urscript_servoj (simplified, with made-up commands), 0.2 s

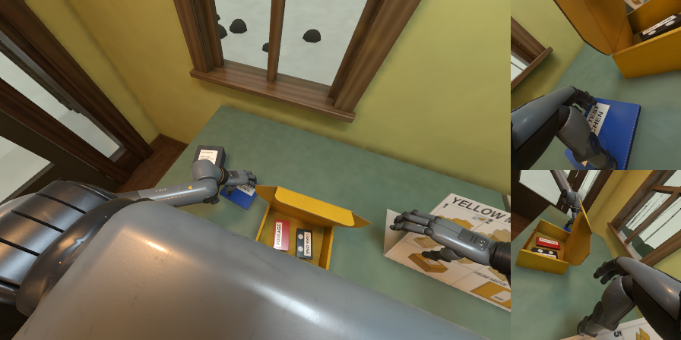R joints -48 65 30 131 108 -58 -60, 332 -359 188, 8 12 -99, 49 86 15, 82, tips 17 -2 124, 28 96 124, 6 96 124, -17 96 121. L joints -15 60 -39 126 30 -34 2, 361 183 25, 2 -1 -100, -68 73 -3, 96, tips 18 10 122, 29 -106 123, 6 -107 124, -18 -107 121. Torso joints 736. Base. Head 21 60. Camera 111 23 694, 47 18 -87, 36 -93 0
right: servoj([-0.8353, 1.1310, 0.5301, 2.2790, 1.8906, -1.0199, -1.0540])
right: rq_move(37)
right: set_thumb([0.017, -0.002, 0.124])
right: set_index([0.028, 0.096, 0.124])
right: set_middle([0.006, 0.096, 0.124])
right: set_ring([-0.017, 0.096, 0.121])
left: servoj([-0.2554, 1.0404, -0.6793, 2.1977, 0.5219, -0.5968, 0.0402])
left: rq_move(0)
left: set_thumb([0.018, 0.010, 0.122])
left: set_index([0.029, -0.106, 0.123])
left: set_middle([0.006, -0.107, 0.124])
left: set_ring([-0.018, -0.107, 0.121])
set_torso([0.736])
set_base([0.000, 0.000, 0.0000])
set_head([0.3682, 1.0498])

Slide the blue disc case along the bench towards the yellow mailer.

right: servoj([-0.8363, 1.1322, 0.5324, 2.2826, 1.8888, -1.0190, -1.0495])
right: rq_move(36)
left: servoj([-0.4416, 1.0644, -0.6392, 2.2494, 0.4182, -0.5225, 0.0554])
left: set_thumb([0.021, 0.009, 0.122])
left: set_middle([0.006, -0.104, 0.125])
set_base([0.000, 0.000, 0.0002])
